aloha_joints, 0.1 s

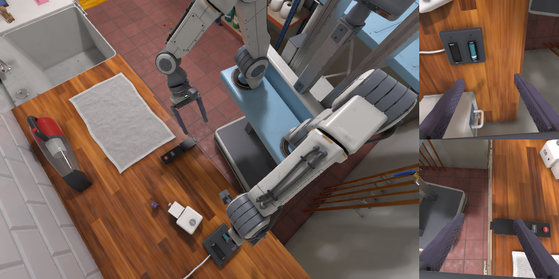R joints 3 11 126 42 58 51, 587 -64 912, -7 57 -82, 99 14 1, 80. L joints 14 11 109 -18 59 97, 627 335 944, -5 26 -96, -98 -20 -1, 80. Torso joints 582. Camera 723 237 1578, -22 -31 -93, -88 47 5
[0.238, 0.200, 1.908, -0.311, 1.038, 1.692, 1.00, 0.057, 0.194, 2.191, 0.730, 1.019, 0.892, 1.00, 0.582]

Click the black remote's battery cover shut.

done
